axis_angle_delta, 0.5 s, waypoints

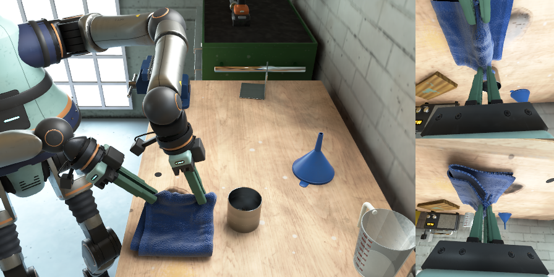R 521 165 91, 44 59 -68, -79 61 1, 7. L 585 250 90, 19 23 -95, -80 60 -1, 8. Camera 1048 -87 652, -64 49 -58, 60 80 0

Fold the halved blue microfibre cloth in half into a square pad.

right position: -1.1 0.8 -1.4; rotation: 0.36 0.22 0.91 0.1; gripper: 0.4
left position: -1.0 0.8 -1.5; rotation: -0.19 0.96 0.21 0.1; gripper: 0.6
